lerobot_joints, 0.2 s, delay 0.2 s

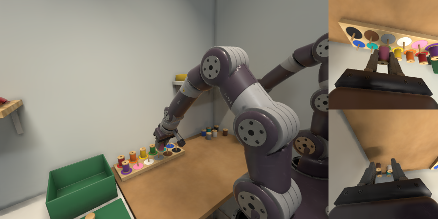R joints 17 -10 7 131 10 34 -26, 361 -260 935, 35 0 -94, -1 100 -1, 44. L joints -1 6 22 107 1 12 -1, 523 179 895, 56 -2 -83, 3 100 0, 29. Torso joints 539. Base. Camera -58 519 1246, 81 -52 -25, -55 -83 -7
{"right_j1.pos": 17.4, "right_j2.pos": -10.3, "right_j3.pos": 6.5, "right_j4.pos": 130.7, "right_j5.pos": 10.4, "right_j6.pos": 34.0, "right_j7.pos": -25.9, "right_grip.pos": 47, "left_j1.pos": -1.1, "left_j2.pos": 5.7, "left_j3.pos": 21.6, "left_j4.pos": 106.9, "left_j5.pos": 1.2, "left_j6.pos": 11.7, "left_j7.pos": -1.4, "left_grip.pos": 31, "t1.pos": 538.7, "forward.pos": 0.0, "left.pos": 0.0, "turn_left.pos": 0.0}

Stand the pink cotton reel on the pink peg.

{"right_j1.pos": 17.4, "right_j2.pos": -10.3, "right_j3.pos": 6.5, "right_j4.pos": 130.6, "right_j5.pos": 10.3, "right_j6.pos": 33.9, "right_j7.pos": -25.7, "right_grip.pos": 47, "left_j1.pos": 10.3, "left_j2.pos": 5.7, "left_j3.pos": 24.5, "left_j4.pos": 103.0, "left_j5.pos": 20.6, "left_j6.pos": 14.3, "left_j7.pos": -28.6, "left_grip.pos": 28, "t1.pos": 538.7, "forward.pos": 0.0, "left.pos": 0.0, "turn_left.pos": 0.0}
